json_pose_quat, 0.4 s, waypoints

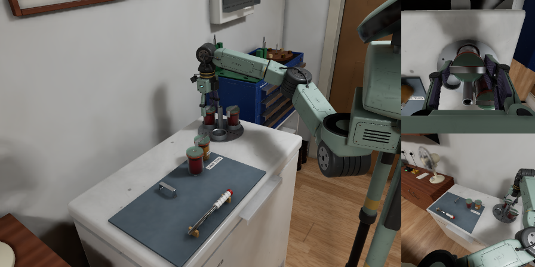R 768 -285 88, 0 0 -100, -22 -98 0, 63. Base. Camera 256 806 659, 40 -77 -50, -90 -43 -6
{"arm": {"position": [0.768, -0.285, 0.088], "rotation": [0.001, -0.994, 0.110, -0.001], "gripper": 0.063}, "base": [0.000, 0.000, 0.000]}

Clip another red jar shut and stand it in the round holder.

{"arm": {"position": [0.767, -0.285, 0.089], "rotation": [0.001, -0.994, 0.110, 0.000], "gripper": 0.077}}
